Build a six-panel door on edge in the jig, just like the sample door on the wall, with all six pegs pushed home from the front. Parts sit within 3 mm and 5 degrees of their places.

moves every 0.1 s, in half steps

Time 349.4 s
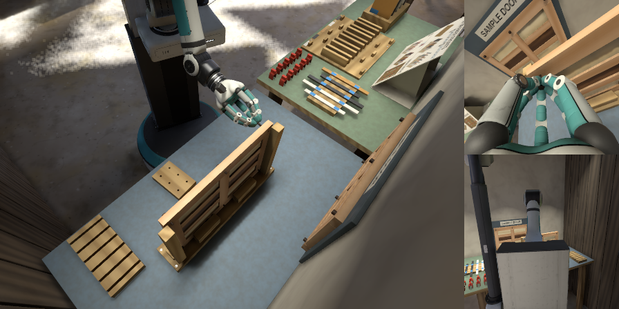C558 R525658382571529436478596519006t500488647i510496647m506509647r493509647l489497648e456556475

R500500500
R500500500
R499500498
R499498498
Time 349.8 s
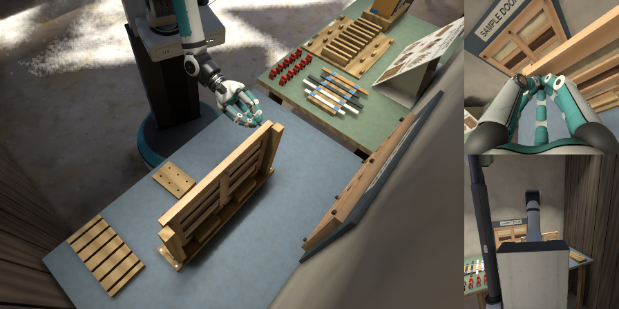C558 R525658382571529436478596519007t500488647i510496647m506509647r493509647l489497648e456557474

hold
hold
R498498501
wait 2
R499498498t500511494i482506488r511486489l521507486
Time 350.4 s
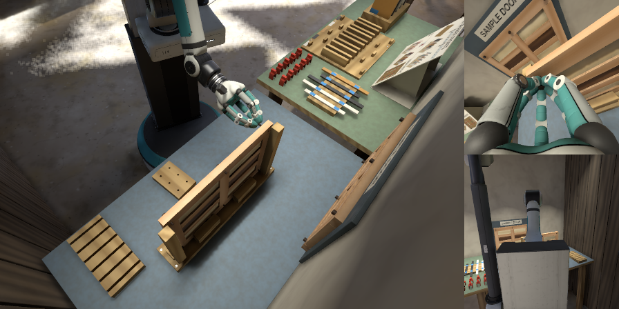C558 R525658381571529436478596519007t500488647i510496647m506509647r493509647l489497648e456557474

R501500497
R502500496
R502500496
R506498494
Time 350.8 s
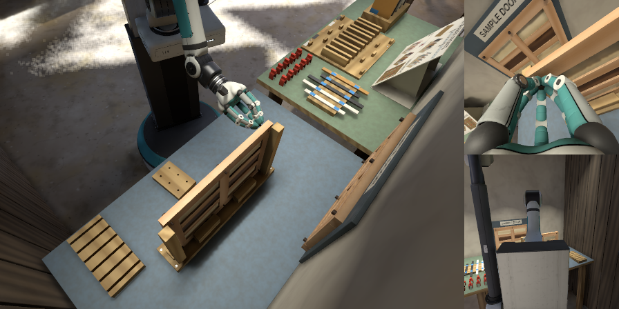C558 R526658380571529436478596518006t500488647i510496647m506509648r493509647l489496648e457557474

R507498493
R504500495
hold
hold
Rt500505497i490503495m494492495r506492495l511504494
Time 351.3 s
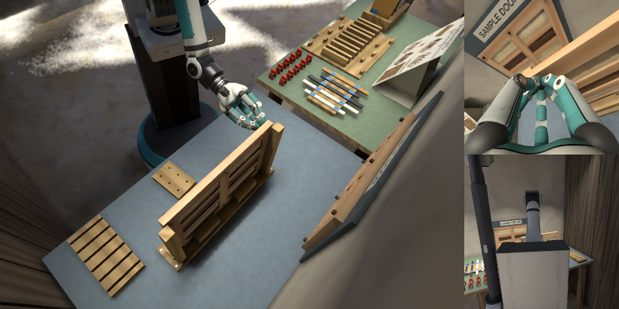C558 R527658379571529436478596518007t500488647i510496647m506509648r493509647l489496648e457557473

Rt500501500i499500500m500499500r500499500l501500500
Rt500499500i501500500m500501500r500501500l499500500
Rm500501499r500501499
Rt500499499i500500499r500500499l500500499
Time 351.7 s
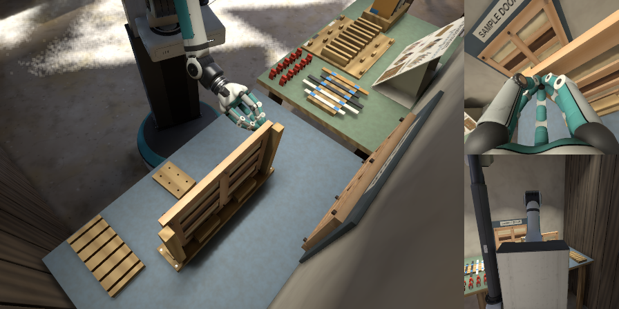C558 R527658379571529436478596519011t500487647i512496648m508511648r492511647l487496648e457558473

Ri501500499m500501499r500500499l499500499
Rt500496499i504499499m502503499r498503499l496499499
Rt500496500r497503500
Rt500497500i503499500r498502500
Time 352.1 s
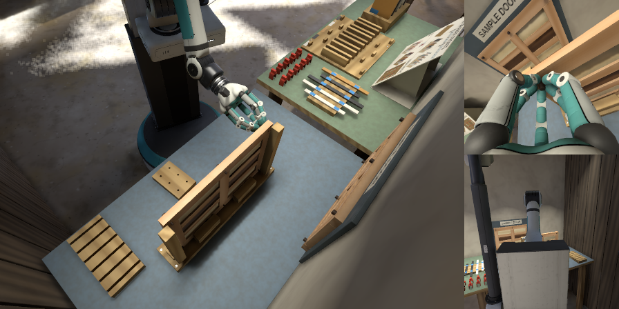C558 R527658379571529436478596519016t500484646i515495647m509512647r490513646l485495647e457558473

Rt500500501r500501500
Rt500501500r501500500l500500499
hold
R495498503l501500500
R490498507
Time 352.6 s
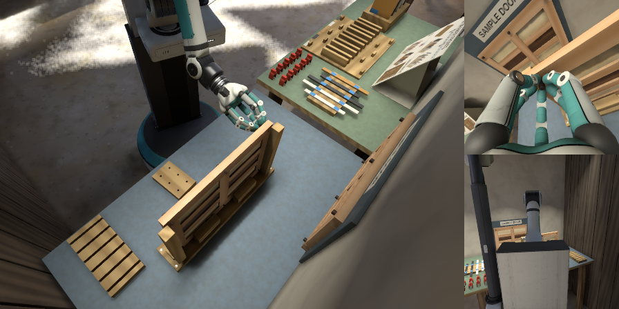C558 R527658379571529436478596519017t500484647i516495647m510514647r490513647l484495646e457557473

R486498512i499500500m500499500l501500500
R485498513
R488492511
R492480506
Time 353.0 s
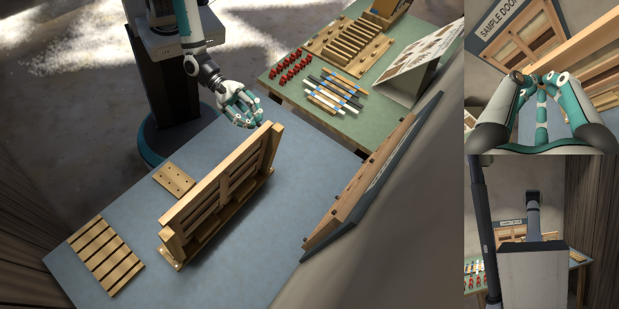C558 R525657382571529436478596518016t500484646i515495647m510513647r490513647l485495647e456556475

R497478502
R502486496
R507492493
R509496492
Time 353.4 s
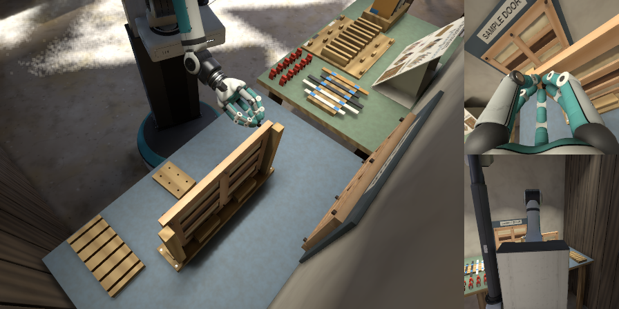C558 R526655381571529436478596519016t500484646i515495647m510513647r490513647l485495647e455556476

R509496492
R507498493
R504498495
R502498496
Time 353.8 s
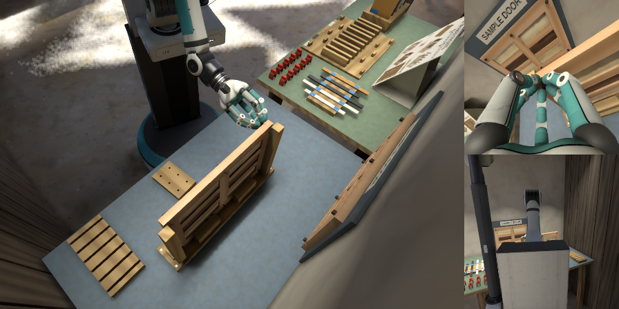C558 R527655379571529436478596519016t500484646i515495647m510513647r490513647l485495647e456556475

R501498497
hold
hold
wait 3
R494496502t500497500i504499500m502503500r498503501l497499500
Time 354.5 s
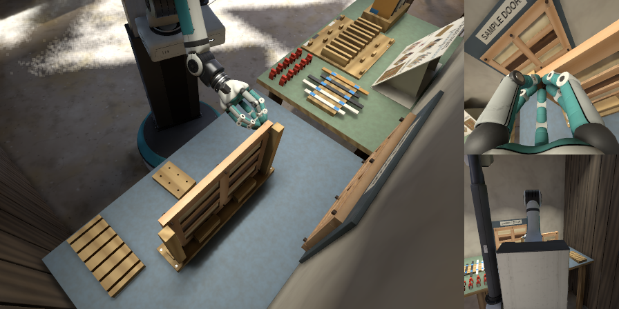C558 R528655379571529436478596519016t500484646i515495647m510513647r491513646l485495647e456556475

R488494508t500493500i507498500m504506500r495507501l493498500
R476490518t500490500i510497500m506509500r493509500l490497500
R463486527501500502500t500489500i511496500m507510500r493509500l489496500
R446482531502500503500t500489500i512496500m507510500r493509500l488496500
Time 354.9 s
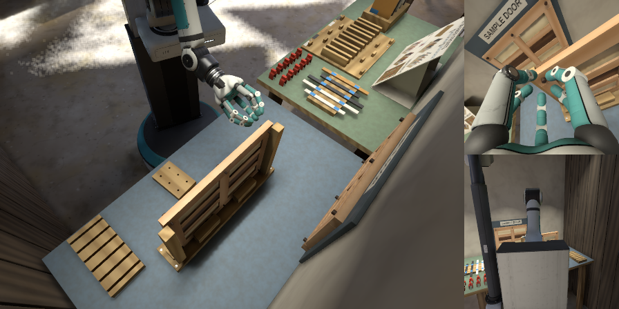C558 R523654382571529436478596519035t500474646i524492647m515520647r485521647l476492646e454554479

R435482532505500504500t500489500i512496500m507510500r493509500l488496500
R425480531507500507500t500490500i511497500m506509500r494509500l489497500
R416478530509500511500t500493500
R412478530511500512500
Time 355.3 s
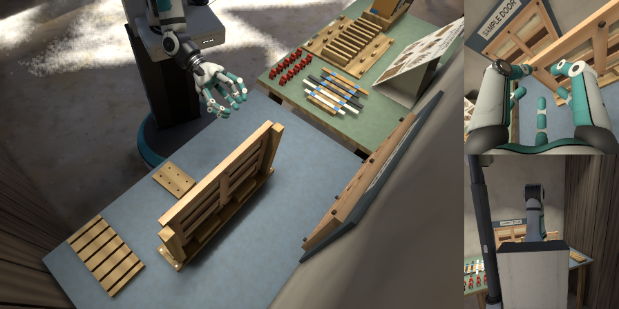C558 R508650389570536438473593523060t500462646i536488647m522531647r478531647l464488646e446550492

R412478527511500512500
R420480525509500511500
R431484522508500509500
R450490515507502507500
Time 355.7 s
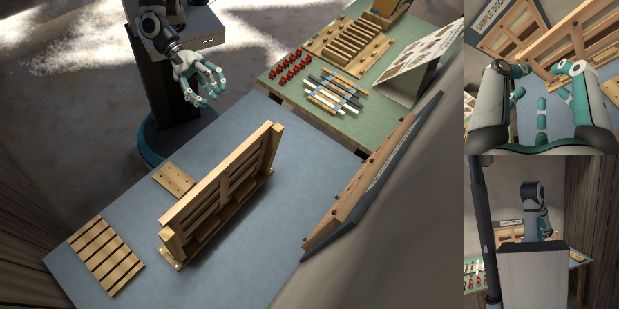C558 R491646395567545441466589529063t500460646i538488647m523532647r477532647l462488646e441549506

R468494510504502507500
R483498504502500503500
hold
hold
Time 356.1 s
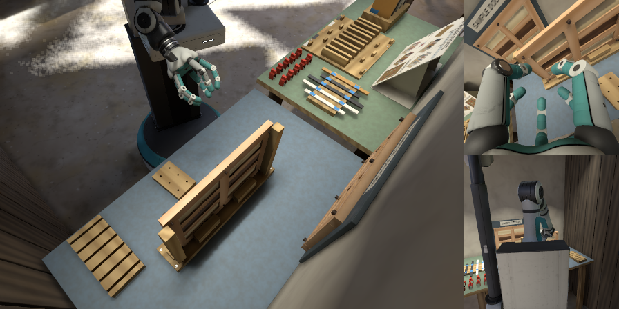C558 R487646396565548441464588532063t500460646i538488647m523532647r477532647l462488646e441549509

hold
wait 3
R500498500
R502500499
hold
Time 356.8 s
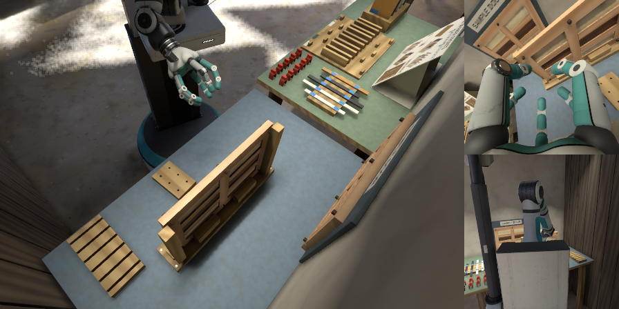C558 R488646396565548441464588532063t500460646i538488647m523532647r477532647l462488646e441549509

hold
hold
R490494492500506500500t500496500i503499500m502503500r498503500l497499500
R481492479500514500500t500493500i507498500m504506500r496506500l493497500
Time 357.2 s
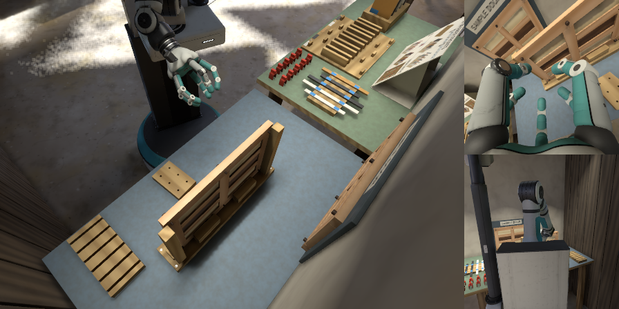C558 R486645395563548439465588533067t500458647i539488647m524533647r476534647l461488646e441549509

R469486461498526501500t500490500i510497500m506508500r494508500l490497500
R457482447498536501500t500489500i511496500m507509500r493509500l489496500
R450480444499542498500i509497500m506507500l492497500
R451482449500542500500t500495500l495498500
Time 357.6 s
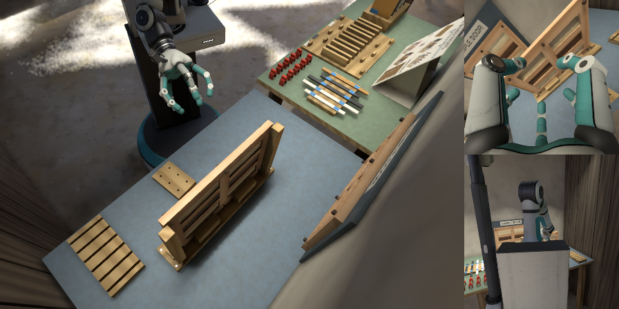C558 R478642385549547427473588539088t500447647i549484647m530542647r470542647l451484646e441549510

R463488462500532500500r498502500
R476492478500520500500
R486496490m500501500
R496498498500504500500
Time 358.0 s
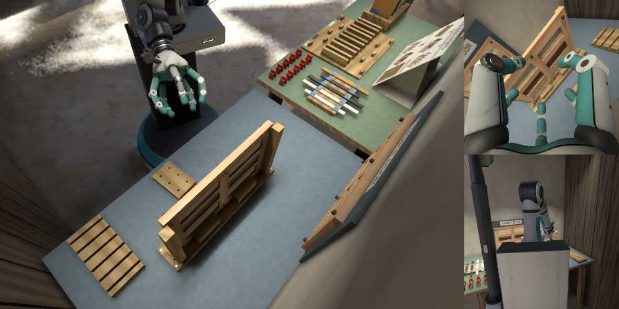C558 R473641379536548420480588543092t500445647i552483647m532544647r468544647l449483646e441549510

hold
R498500501
hold
hold
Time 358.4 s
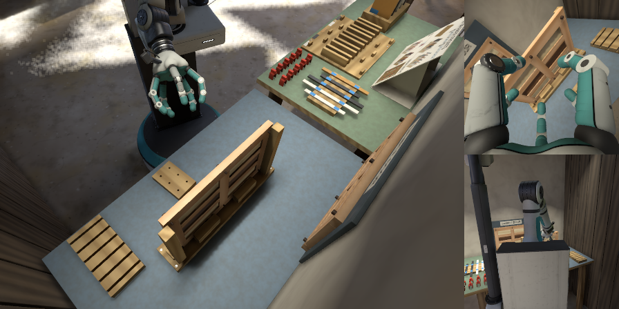C558 R472641379535548420480588543093t500445647i552483647m532544647r468544647l449483646e441549510

hold
hold
hold
hold
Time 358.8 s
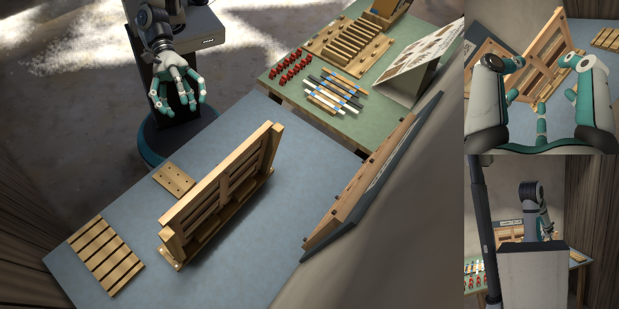C558 R472641379535548420480588543093t500445647i552483647m532544647r468544647l449483646e441549510

done
